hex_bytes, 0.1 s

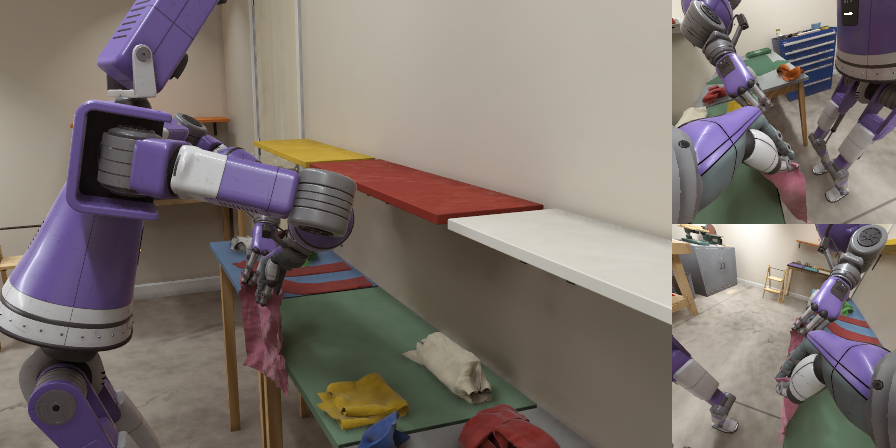R -168 462 1346, -35 93 -12, -29 1 96, 0, tips 14 41 123, 20 53 125, 4 54 124, -13 50 121. L -219 462 1497, -36 93 -12, -32 0 95, 0, tips 15 -38 126, 23 -50 126, 4 -49 126, -13 -48 122. Base. Camera 605, 0 22 98, 100 2 0

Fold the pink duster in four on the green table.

7AD80383A7FA7D77FAFEC8008008008008008008008008008008008007AA7FB83B80A7D17F8FFF800800800800800800800800800800800800800800800
